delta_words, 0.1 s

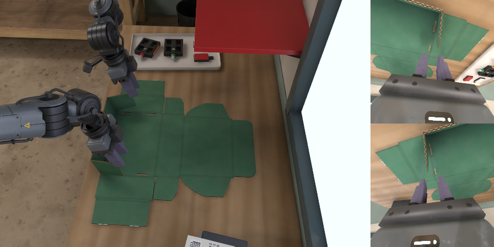R -174 829 568, 30 96 -1, 9 -2 100, 30. L -161 829 820, 29 96 -2, 1 2 100, 25. Base. Camera 937, 0 77 64, 100 0 0

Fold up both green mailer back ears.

R right 32 up 3 near 15 tipaway 1 ccw 1 tipleft 6 open 40 L right 34 up 3 away 12 tipnear 1 cw 2 tipleft 6 open 40 B500500500
